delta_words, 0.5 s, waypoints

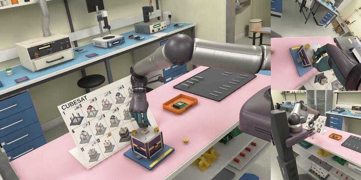R -41 597 962, 0 100 0, -16 0 -99, 10, tips 14 35 124, 24 60 125, 5 60 124, -10 43 56, -22 42 51. Base. Camera 1585, -6 41 91, 99 14 0

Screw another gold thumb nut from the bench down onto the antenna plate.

R right 2 down 1 near 2 cw 75 close 10t505521492i497487495m501493498r500500500l500500500 B500500500
